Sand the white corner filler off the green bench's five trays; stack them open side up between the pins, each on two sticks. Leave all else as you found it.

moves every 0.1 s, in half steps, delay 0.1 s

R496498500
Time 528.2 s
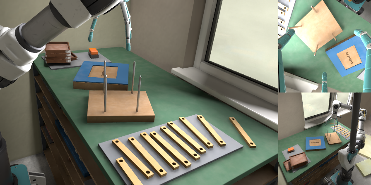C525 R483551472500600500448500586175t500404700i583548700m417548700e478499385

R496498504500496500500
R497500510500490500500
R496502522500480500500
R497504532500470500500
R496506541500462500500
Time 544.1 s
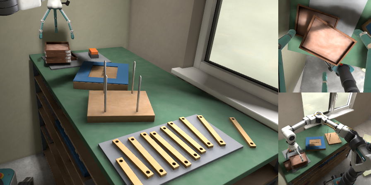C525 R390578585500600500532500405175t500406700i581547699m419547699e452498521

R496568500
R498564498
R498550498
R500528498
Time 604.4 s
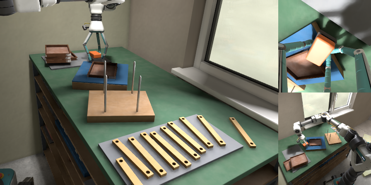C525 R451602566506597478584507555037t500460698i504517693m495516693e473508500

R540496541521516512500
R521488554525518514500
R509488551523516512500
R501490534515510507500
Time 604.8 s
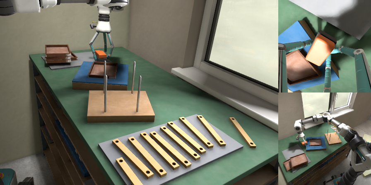C525 R457602573499599487587507548037t500460698i504516693m495516693e475510496

R499492516508506503500
hold
hold
R498496498502500500500
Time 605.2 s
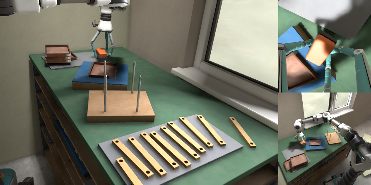C525 R457602576496600492589507546037t500460698i504516693m495516693e476510495

hold
hold
R480498484489490493500
R463500469477482488500
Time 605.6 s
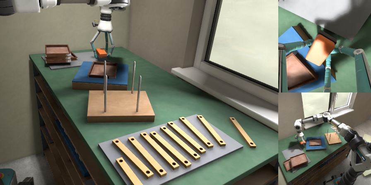C525 R457602576496600493589507546037t500460698i504516693m495516693e476510495

R455500466472478484500e465486555
R461500467475482486500
R472496460483488489500
R486496453
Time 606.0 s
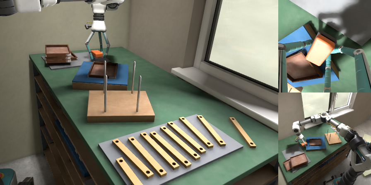C525 R451602571506598479584507554037t500460698i504516693m495516693e472508501

R514500459496498498500
R538504476
R521502506
R490498523i490480493m508479494
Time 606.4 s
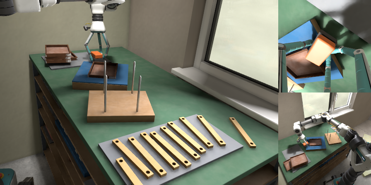C525 R453602566507597477583507555037t500460698i504517693m495516693e473509499

R469492509
R473490486
R507498471
R536502479
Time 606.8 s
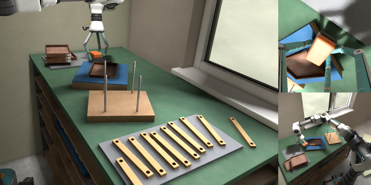C525 R451602566508597476583507555037t500460698i504516693m495516693e472509502

R521502506
R490498523e479494530
R469492509
R473490486
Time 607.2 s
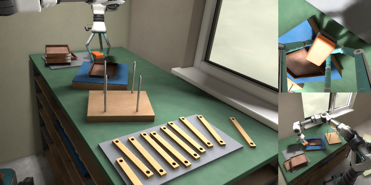C525 R453603568507597476583508555037t500460698i504516693m495516693e472509501

R507498471
R536502479
R523500508
R490498523
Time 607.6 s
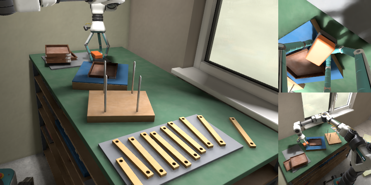C525 R453602566507597477583507555037t500460698i504517693m495516693e473508499

R469492509
R471492487
R507498471
R538502478
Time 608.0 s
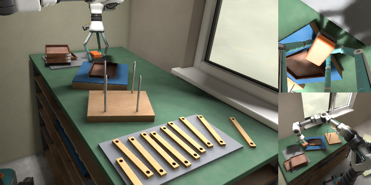C525 R450602566508597476583507555037t500460698i504516693m495516693e472508502

R523500506
R490498523
R469492509
R471490487i490479493
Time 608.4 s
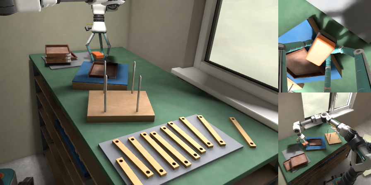C525 R453603568507597476583508555037t500460698i504516693m495516693e472509501

R507498471e514496479
R536502479e513502483
R521500508e495498507
R490498523
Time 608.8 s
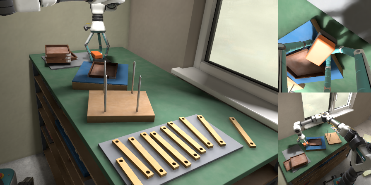C525 R453602566507597477583507555037t500460698i504517693m495516693e473508499

R469492511
R473492486
R507498471
R540502478502502502500
